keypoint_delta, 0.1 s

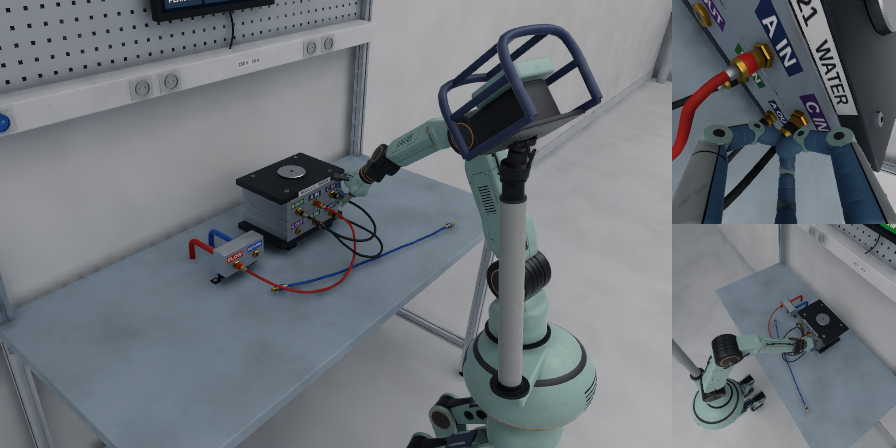R 45 870 1656, -53 74 42, 25 -34 91, 1, tips 0 -12 132, 0 0 122, -9 9 133. Base. Camera 1009, 2 51 86, 100 -4 0

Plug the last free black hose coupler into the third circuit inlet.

R500499499502499504499502496t500506495i505502505m508492492 B500500500
